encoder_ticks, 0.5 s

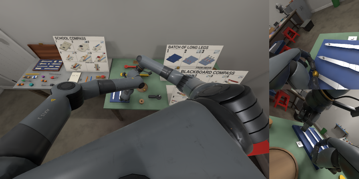R joints 25 38 -32 77 91 -74 -84, 516 -180 20, -2 15 -99, -12 98 15, 0, tips 35 77 94, 30 110 120, 6 40 65, -13 37 60. L joints 69 1 -95 71 85 -94 -153, 401 -81 27, 5 -10 -99, 50 -86 11, 9, tips 17 -28 107, 25 -61 108, 6 -45 64, -14 -43 57. Torso joints 740. Base. Head -24 61. Camera 109 -26 697, 44 -19 -88, -40 -92 0
2336,2480,1683,2923,3089,1207,1091,0,35,77,94,30,110,120,6,40,65,-13,37,60,2828,2058,965,2859,3018,977,306,9,17,-28,107,25,-61,108,6,-45,64,-14,-43,57,740,0,0,2048,1779,2747

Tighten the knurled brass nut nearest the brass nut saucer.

2336,2481,1680,2925,3082,1210,1096,0,35,77,94,30,107,122,6,40,65,-13,37,60,2790,2041,1066,2715,3136,982,525,9,17,-28,107,25,-64,108,6,-44,73,-13,-41,66,739,0,0,2048,1779,2747
